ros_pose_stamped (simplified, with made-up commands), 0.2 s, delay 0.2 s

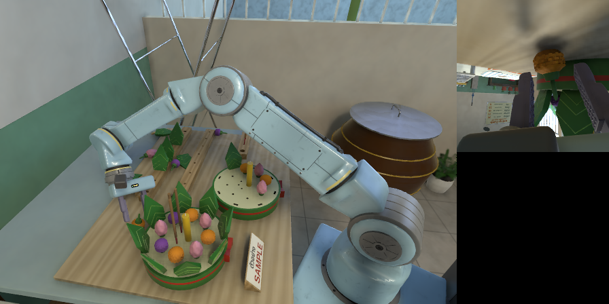R 573 222 52, -55 34 -76, -33 -93 -19, 39. Base. Camera 121 448 547, 47 -68 -56, -82 -57 1
pose: {position: {x: 0.5726, y: 0.2222, z: 0.0517}, orientation: {x: -0.931, y: 0.127, z: 0.313, w: 0.143}}
gripper: {position: 0.0392}
base: {forward: 0.0000, left: 0.0000, turn_left: 0.000}

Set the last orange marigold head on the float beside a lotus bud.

pose: {position: {x: 0.5593, y: 0.2270, z: 0.0346}, orientation: {x: -0.933, y: 0.123, z: 0.304, w: 0.151}}
base: {forward: 0.0000, left: -0.0001, turn_left: 0.000}
